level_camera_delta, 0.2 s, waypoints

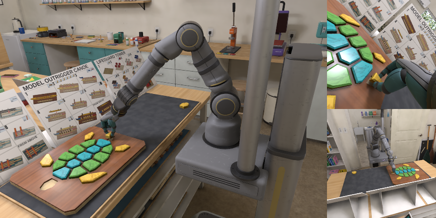R -248 532 880, 0 100 0, -89 0 46, 5, tips 14 28 104, 14 52 105, 6 38 53. Base. Camera 589, -2 44 90, 100 4 0

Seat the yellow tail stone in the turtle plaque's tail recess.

R501504501500500500495t501512496i502488496m500500500
